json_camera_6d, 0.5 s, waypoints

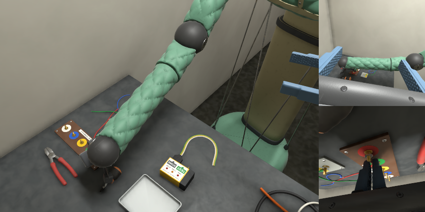R -225 161 912, -34 17 93, -80 47 -38, 5. L 252 -64 489, -88 -30 37, 48 -57 67, 110. Camera 1585, 0 -68 -73
{"right": {"position": [-0.225, 0.161, 0.912], "rotation": [0.503, 0.864, 0.023, -0.796, 0.473, -0.377], "gripper": 0.005}, "left": {"position": [0.252, -0.064, 0.489], "rotation": [-0.009, -0.769, -0.639, 0.476, -0.565, 0.674], "gripper": 0.110}}

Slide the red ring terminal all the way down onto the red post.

{"right": {"position": [-0.225, 0.165, 0.916], "rotation": [0.502, 0.865, 0.023, -0.797, 0.472, -0.377], "gripper": 0.017}, "left": {"position": [0.251, -0.064, 0.489], "rotation": [-0.009, -0.770, -0.638, 0.476, -0.564, 0.675], "gripper": 0.110}}
